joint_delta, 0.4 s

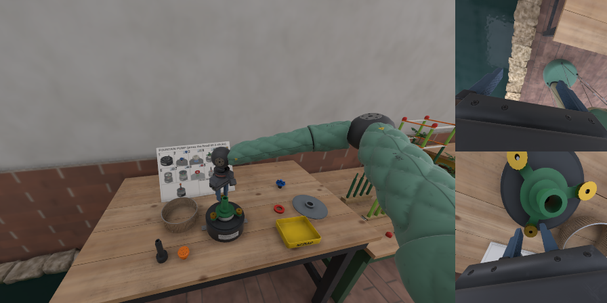R joints 102 38 -113 109 -86 72 -145, 727 -119 120, 0 0 -100, -56 83 0, 36. L joints 114 106 -88 134 103 -113 30, 386 578 342, 0 0 -100, 0 -100 0, 110. Torso joints 631. Base. Camera 149 -16 642, 88 -19 -44, -21 -98 0

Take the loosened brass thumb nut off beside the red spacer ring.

R501499498499502501730500 L500499500499501499500500 T499 B500500500
